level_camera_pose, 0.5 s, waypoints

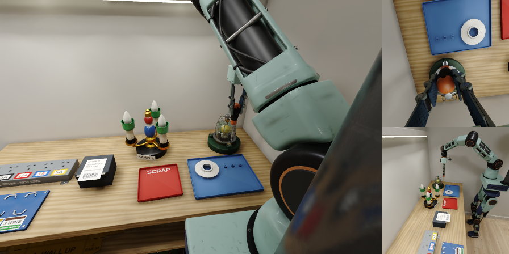R 202 326 707, 0 100 0, -96 0 -28, 31. Base. Camera 580, 1 51 86, 100 -2 0
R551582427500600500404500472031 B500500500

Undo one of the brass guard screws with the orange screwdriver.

R550583430500600500403500477000
